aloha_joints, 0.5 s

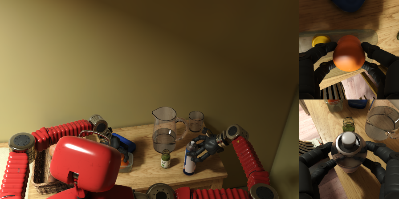R joints 117 106 -109 100 -50 72 -161, 403 -495 141, 38 65 -66, 86 -51 1, 50, tips 19 -32 146, 18 33 147, -18 33 146, -18 -32 146. L joints 98 0 -99 74 -74 64 -33, 505 -172 64, -8 -35 -93, -21 -91 36, 39, tips 19 27 146, 18 -28 146, -18 -27 146, -18 27 145. Torso joints 356. Camera -652 -38 1333, 76 -18 -62, -23 -97 0
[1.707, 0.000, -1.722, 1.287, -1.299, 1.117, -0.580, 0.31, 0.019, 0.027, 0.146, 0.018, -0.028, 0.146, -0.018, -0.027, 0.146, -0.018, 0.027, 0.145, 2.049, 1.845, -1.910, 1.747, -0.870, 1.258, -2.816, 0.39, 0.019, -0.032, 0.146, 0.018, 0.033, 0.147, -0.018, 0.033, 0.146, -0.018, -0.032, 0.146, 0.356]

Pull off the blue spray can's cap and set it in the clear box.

[1.690, -0.006, -1.732, 1.279, -1.311, 1.103, -0.582, 0.19, 0.019, -0.006, 0.130, 0.020, 0.020, 0.119, -0.016, 0.020, 0.119, -0.016, -0.018, 0.120, 2.048, 1.846, -1.913, 1.746, -0.870, 1.258, -2.817, 0.51, 0.019, -0.042, 0.146, 0.018, 0.042, 0.146, -0.018, 0.041, 0.146, -0.018, -0.042, 0.146, 0.356]
